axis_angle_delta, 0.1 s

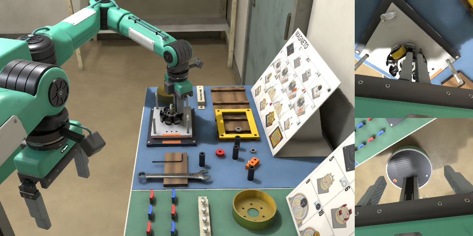R 404 -129 284, 0 0 -100, 0 -100 0, 110. L 397 499 64, -1 0 -100, 74 -67 -1, 7. Base. Camera 730 -471 731, -27 78 -57, 95 31 -2

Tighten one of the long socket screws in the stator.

right position: 0.0 0.0 0.0; rotation: 0.99 0.11 -0.09 0.1
left position: 0.1 -0.2 0.0; rotation: 0.00 0.00 -1.00 29.5; gripper: 0.0
base: 0.0 0.0 0.0
